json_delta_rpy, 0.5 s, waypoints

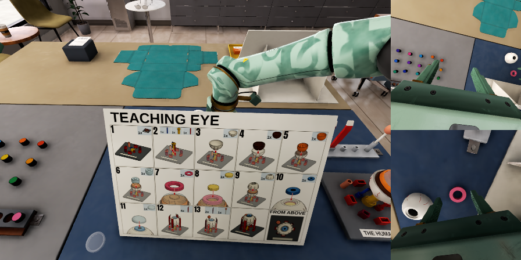R 558 -63 50, 2 -2 -100, -91 -41 -1, 70. L 522 437 339, 42 2 -91, 0 -100 -2, 77. Base. Camera 182 2 486, 67 2 -74, 3 -100 0

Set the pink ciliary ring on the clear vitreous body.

{"right": {"position": {"x": -7.0, "y": 7.1, "z": -37.6}, "rotation": {"roll": 0.0, "pitch": -0.4, "yaw": 0.0}}, "left": {"position": {"x": 0.1, "y": 0.1, "z": -0.3}}, "base": {"forward": 0.0, "left": -0.1, "turn_left": 0.0}}
